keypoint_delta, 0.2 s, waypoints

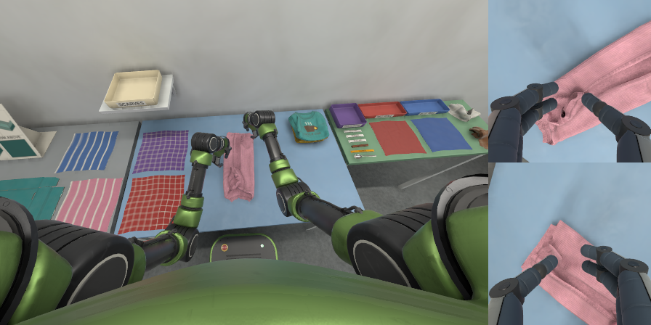R 36 754 598, 0 98 20, 66 15 -74, 29, tips 0 -24 146, 12 22 147, -12 23 147. L -104 739 415, -2 100 0, 61 1 79, 30, tips 0 24 145, 12 -23 147, -12 -23 146. Base. Camera 1619, 0 88 48, 100 0 0

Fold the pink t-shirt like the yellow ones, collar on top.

R512498504507503498505501485t500500500i500500500m500500500 L485501547507496518505503508t500501501i500501500m500500500 B500500500
